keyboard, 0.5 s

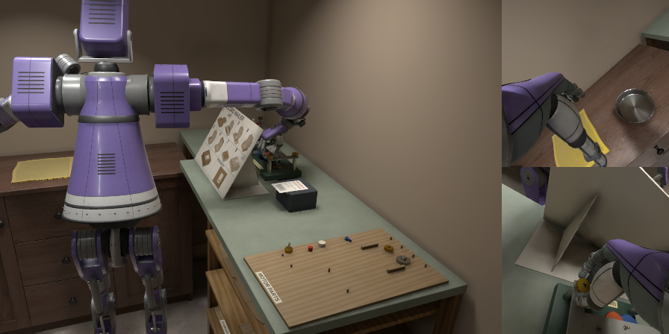R 106 616 1568, 0 100 1, -99 0 -12, 24, tips 14 28 124, 24 68 125, 6 67 125, -10 40 60. L -672 480 1653, 0 100 0, 18 0 -98, 96, tips 15 12 123, 21 -106 124, 4 -106 125, -13 -107 122. Base. Camera 725, 2 39 92, 100 -4 0

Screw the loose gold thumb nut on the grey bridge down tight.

R> a1 w1 q42 x1 thumb 1 0 0 index -1 0 0 ring 0 0 6
